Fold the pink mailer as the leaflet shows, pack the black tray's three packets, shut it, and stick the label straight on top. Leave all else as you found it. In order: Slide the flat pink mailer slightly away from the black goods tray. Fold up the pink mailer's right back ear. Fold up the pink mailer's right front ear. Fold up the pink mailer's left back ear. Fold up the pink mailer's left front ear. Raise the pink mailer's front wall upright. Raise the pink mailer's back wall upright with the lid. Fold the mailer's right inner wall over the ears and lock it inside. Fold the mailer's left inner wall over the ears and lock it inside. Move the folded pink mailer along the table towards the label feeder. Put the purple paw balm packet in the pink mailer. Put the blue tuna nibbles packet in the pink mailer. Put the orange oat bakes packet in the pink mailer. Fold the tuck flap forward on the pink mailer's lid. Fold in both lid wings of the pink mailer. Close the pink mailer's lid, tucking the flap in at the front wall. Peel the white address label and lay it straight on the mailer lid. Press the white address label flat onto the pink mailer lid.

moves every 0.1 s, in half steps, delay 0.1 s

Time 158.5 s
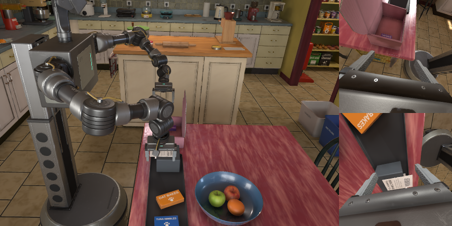C529 R494681469499598521400500496103e445598421 L493680609501567425400500499110e447596691

R514502374486498499500e484476488
R515502375486496499500
R514500376488496500500
R513502375488496500500
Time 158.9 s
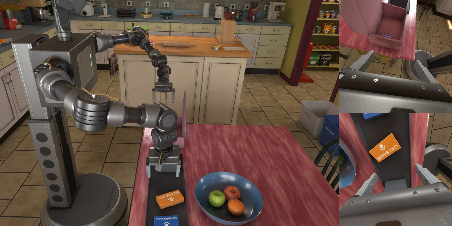C529 R497681441500599512400500493103e441593418 L493680609501567425400500499110e447597691

R514502374487498498500
R515504378486498499500
R513520388486498499500
R511534408488496500500
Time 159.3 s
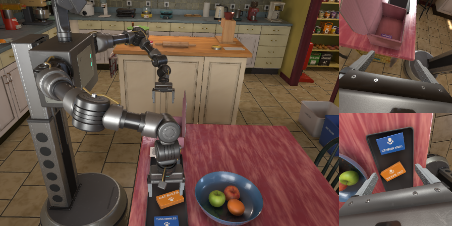C529 R500682420500600506400500491103e442593418 L493679609501567425400500499110e447597691

R506532443
R503516477496498500500
R502502499497500499500
hold
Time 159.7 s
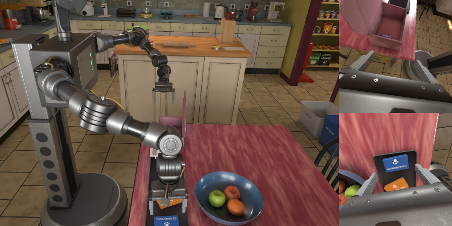C529 R501687407500600501401500490103e446597421 L493680609501567425400500499110e447597691

hold
R499540503500502500504
R499574505500504500500
R497584506500504500500
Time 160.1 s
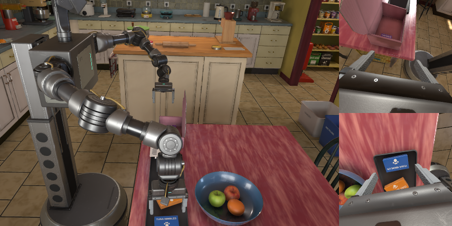C529 R501688407500600500400500490103e446597421 L493679609501567425400500499110e447596691

R499562503
R498548501
R498538501
R498526501
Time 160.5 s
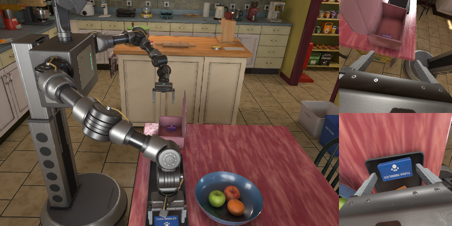C529 R501702408500600500400500492107e447606424 L493680609501567425400500499110e447597691

R500510500
hold
R500498500500500500497
hold
